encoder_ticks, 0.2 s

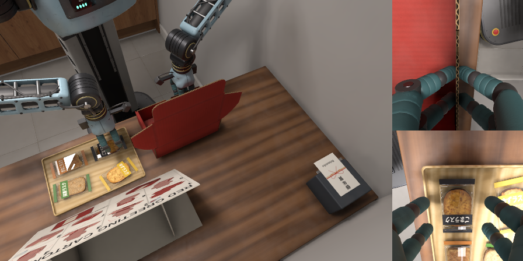R joints 86 58 -107 124 77 -75 83, 373 -191 73, 0 0 -100, 97 -25 0, 62, tips 18 -40 131, 19 39 131, -19 38 131, -19 -39 131. L joints 93 33 -114 113 84 -69 67, 389 91 67, -1 0 -100, -97 24 1, 0, tips 19 6 131, 19 -7 131, -19 -7 131, -19 7 131. Torso joints 691. Base. Camera 822 -257 774, -36 35 -87, 66 75 3
3028,2704,834,3462,2920,1199,2995,62,18,-40,131,19,39,131,-19,38,131,-19,-39,131,3107,2427,754,3335,3000,1265,2806,0,19,6,131,19,-7,131,-19,-7,131,-19,7,131,691,0,0,2048

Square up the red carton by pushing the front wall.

3028,2704,834,3462,2920,1199,2995,62,18,-40,131,19,39,131,-19,40,131,-19,-39,131,3103,2430,759,3297,3013,1264,2760,0,19,-4,127,19,7,124,-19,9,123,-19,-8,123,691,0,0,2048
